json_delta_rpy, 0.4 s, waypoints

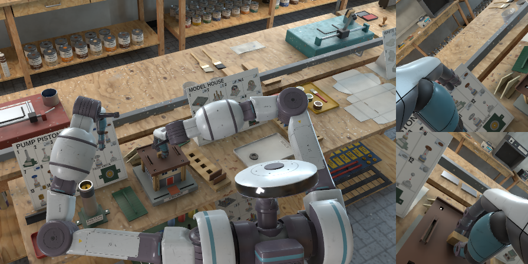R 662 296 171, 8 0 -100, 96 28 7, 8, tips 21 43 153, 33 71 155, 9 72 154. L 661 541 304, 0 0 -100, -100 0 0, 119, tips 22 14 152, 30 -130 154, 6 -130 154. Camera -663 388 1449, 74 -14 -66, -16 -99 3

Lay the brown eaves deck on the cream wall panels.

{"right": {"position": {"x": 0.0, "y": 0.0, "z": -2.0}, "grip": 0.09, "thumb": {"thumb_x": 0.0, "thumb_y": -1.2, "thumb_z": 0.0}, "index": {"index_x": 0.0, "index_y": 1.1, "index_z": 0.0}, "middle": {"middle_x": 0.1, "middle_y": 1.1, "middle_z": 0.0}}, "left": {"position": {"x": -0.1, "y": -0.1, "z": 0.1}}}
